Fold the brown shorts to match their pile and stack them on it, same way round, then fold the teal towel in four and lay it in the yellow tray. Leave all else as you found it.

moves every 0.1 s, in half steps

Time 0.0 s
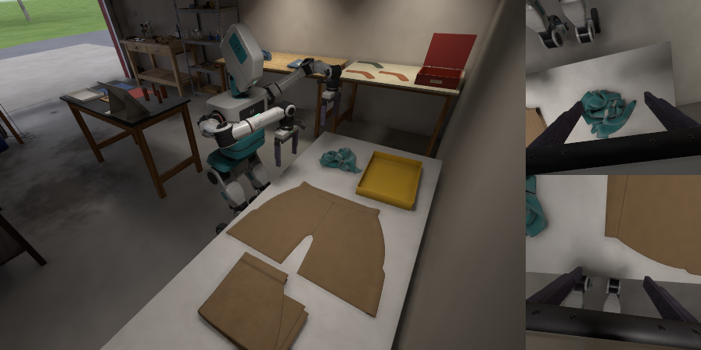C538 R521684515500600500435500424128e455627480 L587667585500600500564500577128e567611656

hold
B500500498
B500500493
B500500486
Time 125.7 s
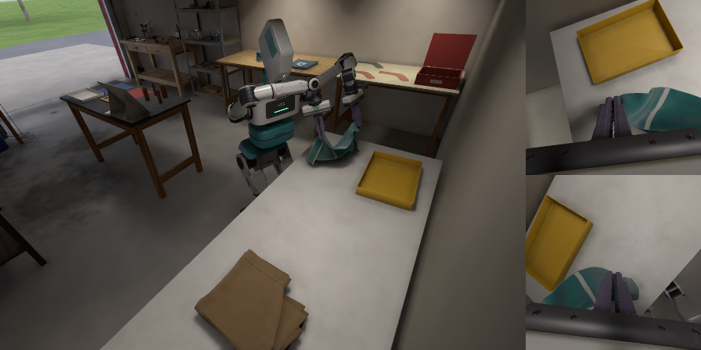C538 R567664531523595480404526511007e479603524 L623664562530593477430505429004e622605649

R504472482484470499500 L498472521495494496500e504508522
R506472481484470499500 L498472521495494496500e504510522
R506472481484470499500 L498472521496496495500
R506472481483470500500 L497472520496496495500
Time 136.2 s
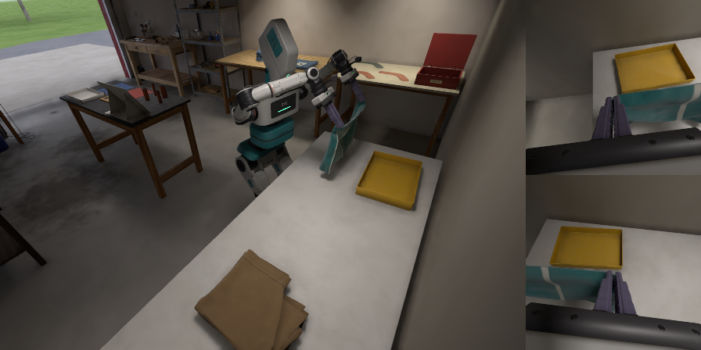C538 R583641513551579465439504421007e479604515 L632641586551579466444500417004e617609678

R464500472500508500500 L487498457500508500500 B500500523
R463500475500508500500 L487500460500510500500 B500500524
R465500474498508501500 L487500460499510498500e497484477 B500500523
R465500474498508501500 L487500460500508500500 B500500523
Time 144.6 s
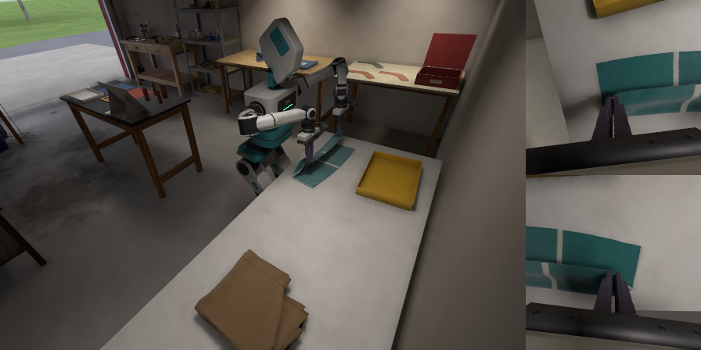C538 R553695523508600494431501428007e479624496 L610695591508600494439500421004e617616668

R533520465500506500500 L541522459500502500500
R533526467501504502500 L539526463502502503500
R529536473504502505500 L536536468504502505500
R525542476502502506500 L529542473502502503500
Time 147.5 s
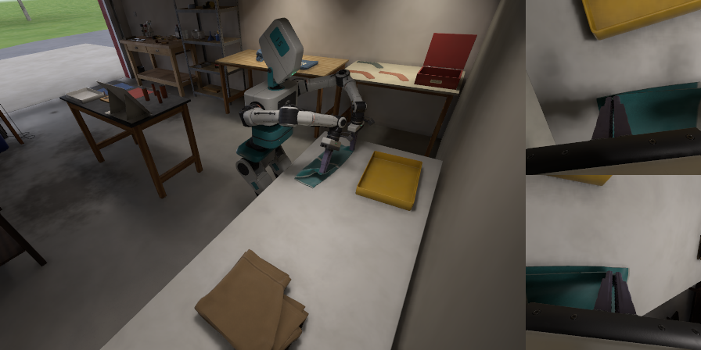C538 R567706514469584457437447443007e523625514 L626714579501600500437500422004e619629652

L498504501
R500500500
L500500500
hold
R500500500498502501500
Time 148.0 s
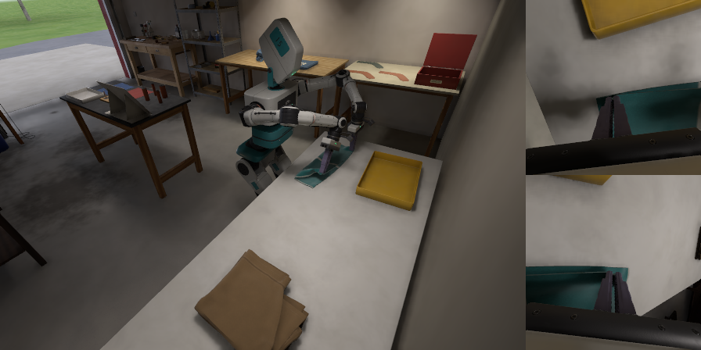C538 R567706514468584456437447443006e523625514 L626714579500600500437500422004e619630651

hold
L500506500
L498512501
L498510501
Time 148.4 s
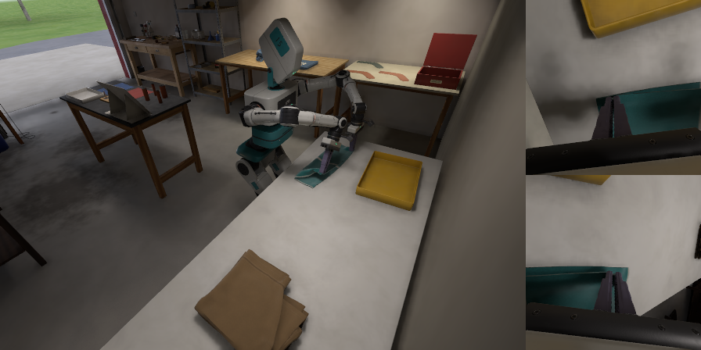C538 R567706514468584456437446444006e524625515 L625716579500600500437500422004e620630651

hold
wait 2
L501500502500500500540
L504500505500500500540
L507500510500500500540
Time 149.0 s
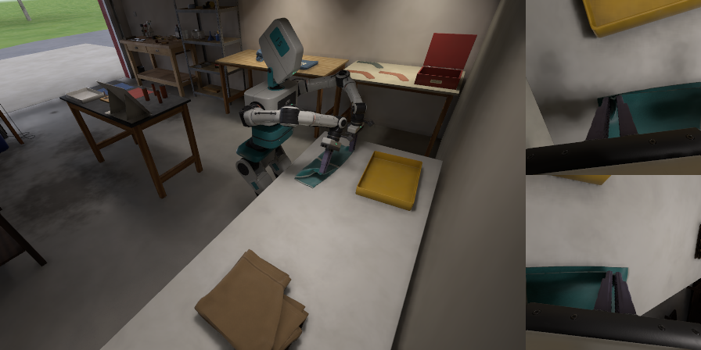C538 R567706514468584456437446444006e524625515 L626716580500600500437500422026e620631652

L511500514500500500531
L512500516
L512500516
hold
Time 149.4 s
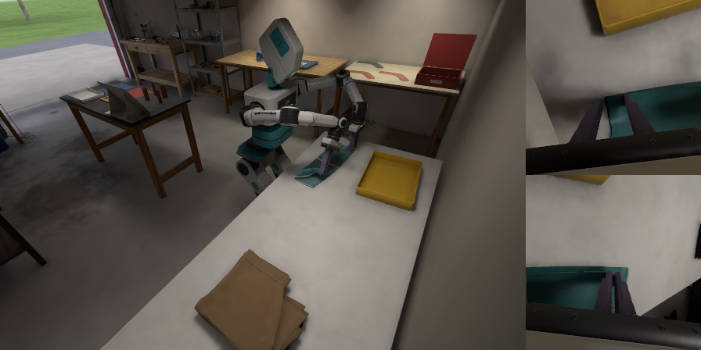C538 R567706514468584456437446444006e524625515 L628716583500600500437500422046e620631655

hold
L500500500
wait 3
L505500506e499492506
L509500516
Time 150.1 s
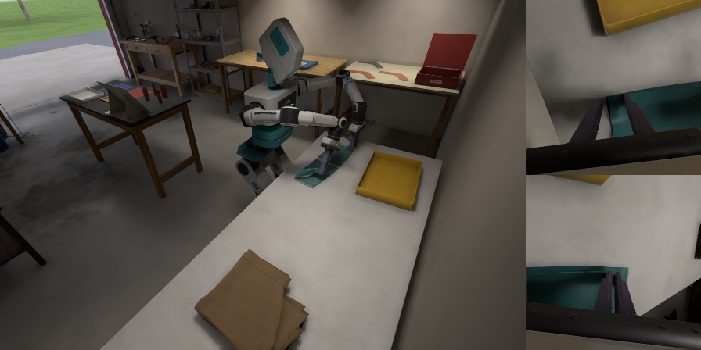C538 R567706514468584456437446444006e524625514 L629716583500600500437500422046e620630655

L517500525
L521502534
L522500536
L522498536
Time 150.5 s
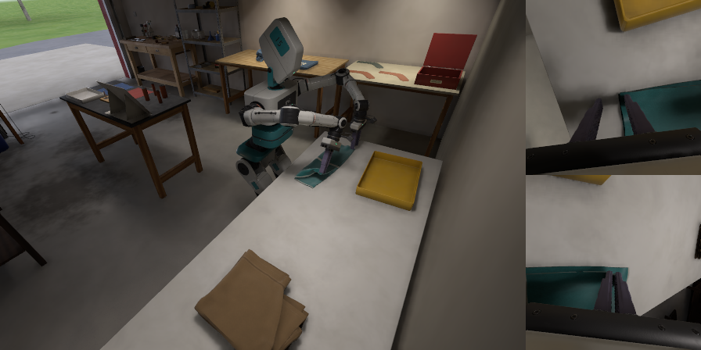C538 R567706514468584456437446444006e524625515 L633716590500600500437500422046e621630662

L519492536
L517484535
L509474528
L501466522
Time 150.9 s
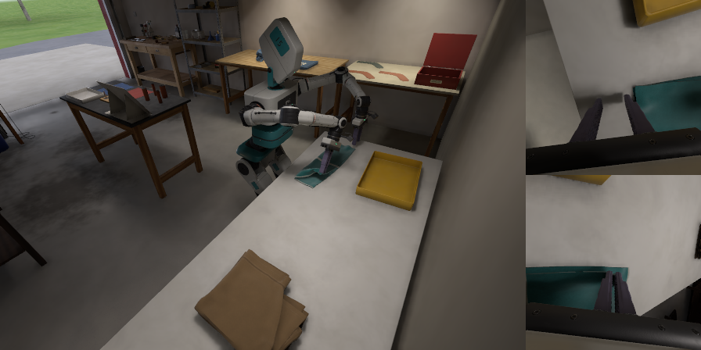C538 R567706514468584456437446444006e524625514 L637713597500600500437500422046e621629669

L498462517
L494460515
L490460513
L486460511
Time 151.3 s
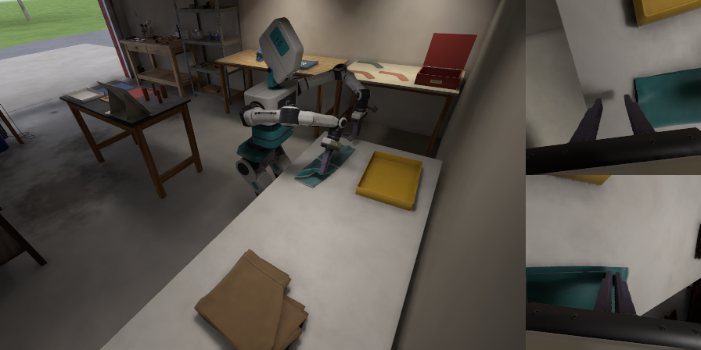C538 R567706514468584456437446444006e524625515 L636704601500600500437500422046e620626673

L483462510
L483464510
L484468512
L487474510e491482512
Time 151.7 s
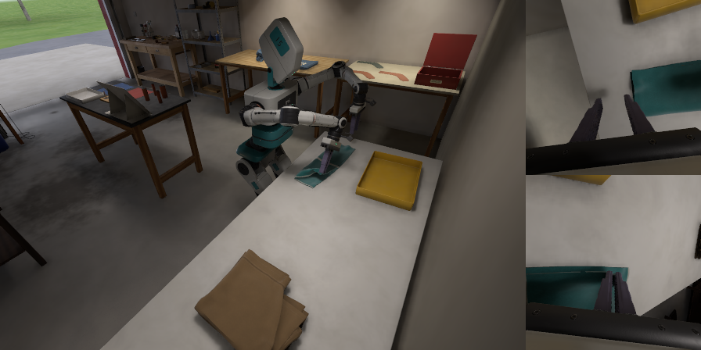C538 R567706514468584456437446444006e524625515 L632696603500600500437500422046e619623677

L490480507
L494488505
L494494502
hold
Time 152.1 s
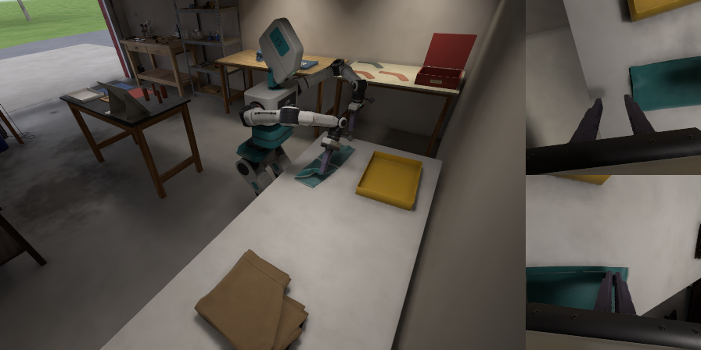C538 R567706514468584456437446444006e524625515 L630693604500600500437500422046e618621678

L500500500
hold
hold
R499498498495500504500
R499498498490500507500
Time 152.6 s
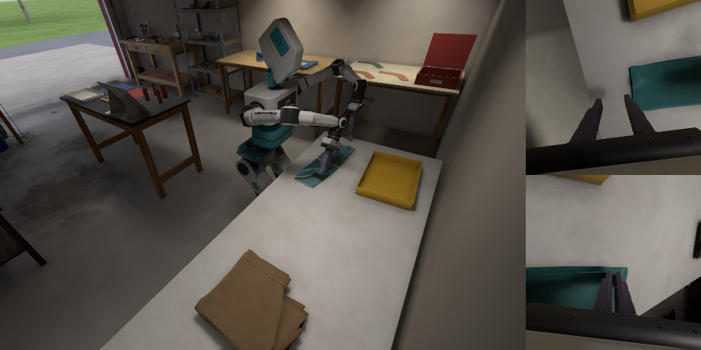C538 R567706514467582454438444445006e524625515 L630693604500600500437500422046e618621678

R500500500484500512500
R499500498478500514500
R499502498475500517500
R499502498475500517500
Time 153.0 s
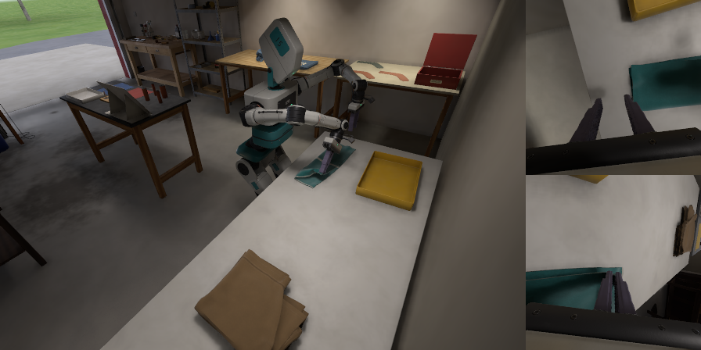C538 R567706513458570443445430455006e532628522 L630693604500600500437500422046e618621678

R499504498475500517500
R499506498478498517500
R499504498481498514500
R499504498483500510500
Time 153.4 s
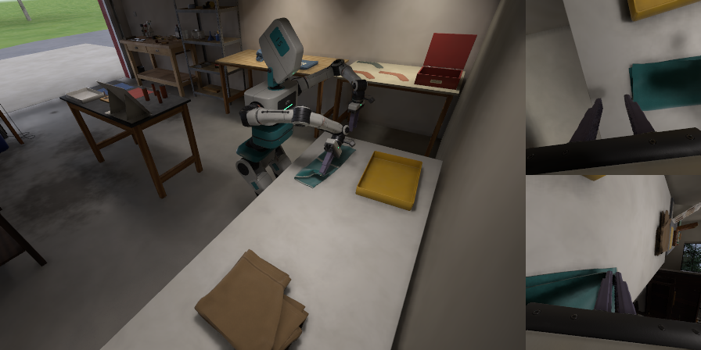C538 R566707513451555433454418466006e539633530 L630693604500600500437500422046e618621678

R499504498486500508500
R499504498490500507500
hold
hold
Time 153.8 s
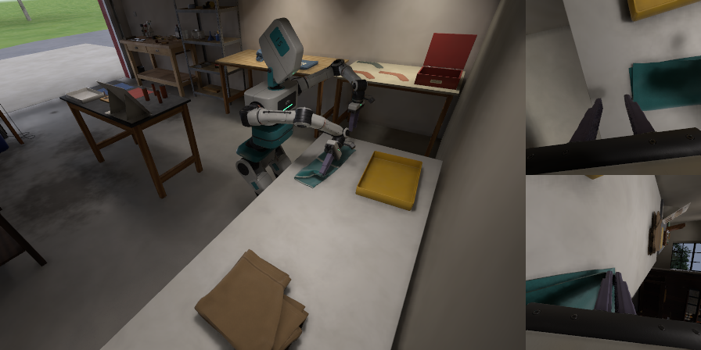C538 R566708513449550430457415471006e542636533 L630693604500600500437500422046e618621678

hold
hold
R495500504
R493502508
R494502505
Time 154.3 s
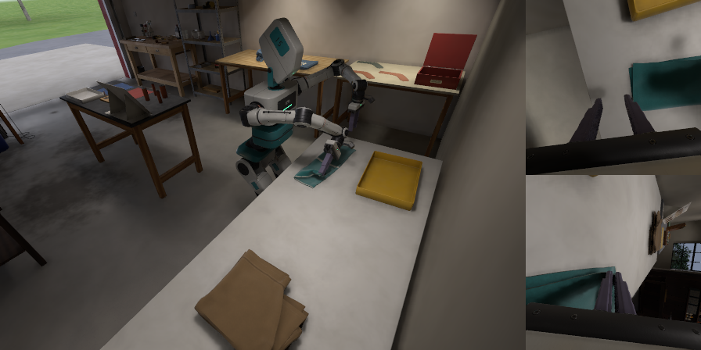C538 R565708514449550430457415471006e542636533 L630693604500600500437500422046e618621678

R495502504
hold
hold
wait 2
R495486494500500500534
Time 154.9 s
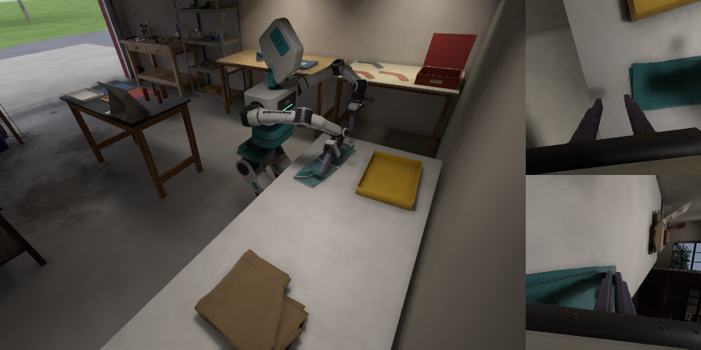C538 R565708514449550430457415470006e542636533 L630693604500600500437500422046e618621678

R490476490
R491480492
hold
hold
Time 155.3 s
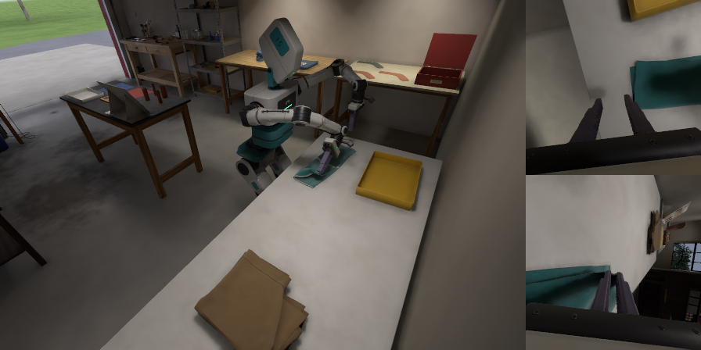C538 R563705513449550430457415470022e540633531 L630693604500600500437500422046e618621678

hold
hold
hold
hold
hold
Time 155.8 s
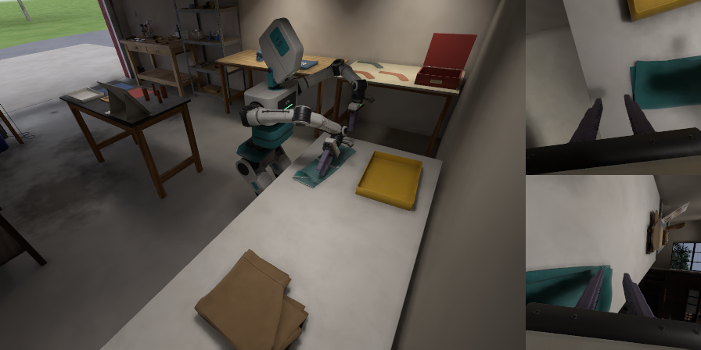C538 R563705513449550430457415470040e540633531 L630693604500600500437500422046e618621678

hold
R501500502505500496500
R501500502511500492500
R501500502519500486500
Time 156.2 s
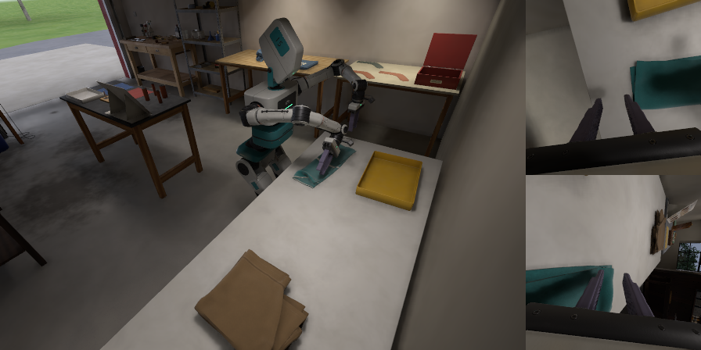C538 R564705513451556433453418466040e539632529 L630693604500600500437500422046e618621678

R502502503525500483500e468470464
R504504505527500482500
R503504508528500481500
R503504508528500481500
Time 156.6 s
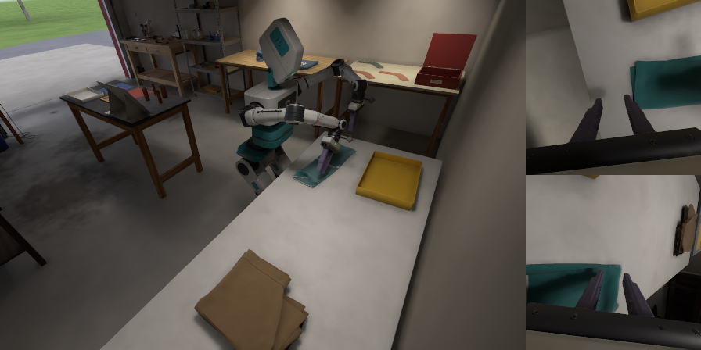C538 R564706514461575446443435450040e530626521 L630693604500600500437500422046e618621678

R504504505527500482500
R504506505527502482500
R505506506528502481500
R505506506528500481500
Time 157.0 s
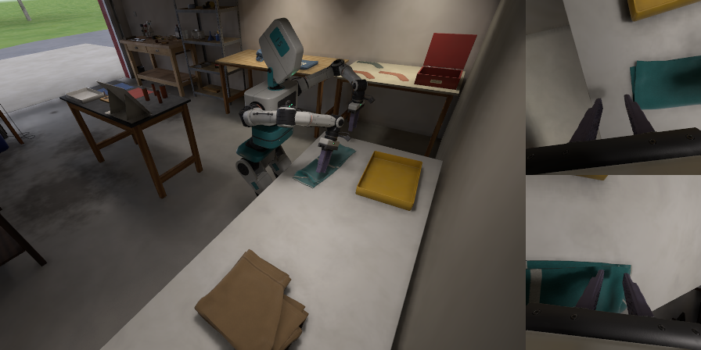C538 R565707515473589463434455440040e520624511 L630693604500600500437500422046e618621678

R501506504528500481500
R500510503528500481500
R500512500527500482500
R499514498527500482500
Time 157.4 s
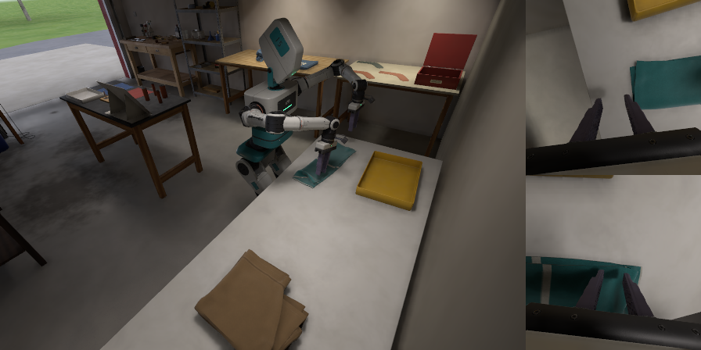C538 R566709516487598482429478433040e507627503 L630693604500600500437500422046e618621678

R498516501526500481500
R500520503524500482500
R502522503522500486500e457520480
R501526502514500492500e480514490
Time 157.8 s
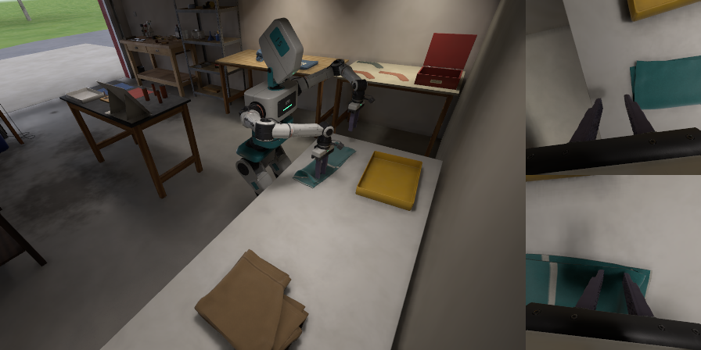C538 R566713516500600499428499431040e495632497 L630693604500600500437500422046e618621678

R500528500
R500522500
R500514500
hold
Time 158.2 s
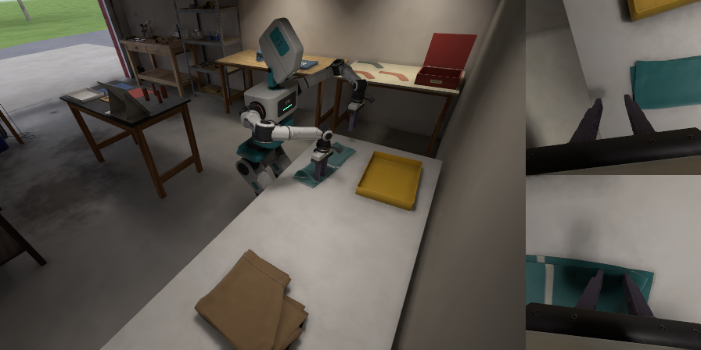C538 R566717516500600500428500431040e495634496 L630693604500600500437500422046e618621678

hold
R504504505500500500490
R509504508500500500490
R508504507500500500490
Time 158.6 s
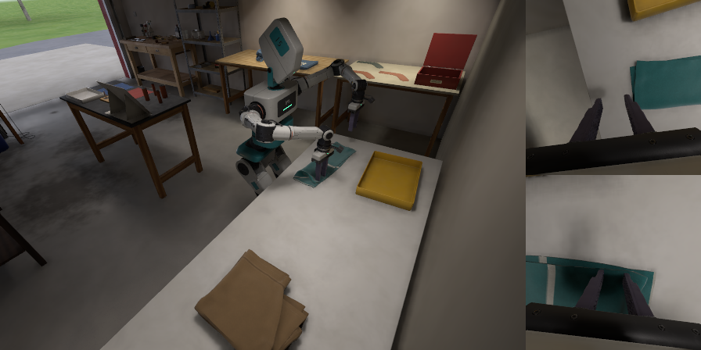C538 R567717517500600499428500431031e496634497 L630693604500600500437500422046e618621678

hold
R498504501502500499497
hold
hold
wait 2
